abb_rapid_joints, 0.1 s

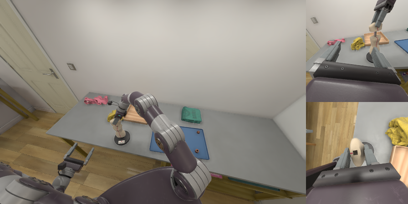R joints -19 57 5 64 42 50 95, 562 103 272, 0 55 -84, 97 -19 -13, 43. L joints 54 53 26 116 -79 -89 145, 412 302 267, 90 -43 -7, -43 -83 -35, 94. Torso joints 819. Base. Head -18 43. Camera 21 -23 920, 69 -23 -69, -31 -95 0
T_ROB_R: MoveAbsJ [-18.6,56.9,5.1,64.4,42.3,50.4,95.1], vmax, fine, tool0;
T_ROB_R: g_MoveTo 43.4;
T_ROB_L: MoveAbsJ [54.2,53.1,25.8,115.5,-79.1,-88.6,145.0], vmax, fine, tool0;
T_ROB_L: g_MoveTo 94.0;
Set_torso [819.2];
Set_base [0.0,0.0,0.0];
Set_head [-18.2,43.5];

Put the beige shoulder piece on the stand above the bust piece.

T_ROB_R: MoveAbsJ [-18.6,59.0,6.2,63.7,43.8,48.5,92.9], vmax, fine, tool0;
T_ROB_R: g_MoveTo 39.0;
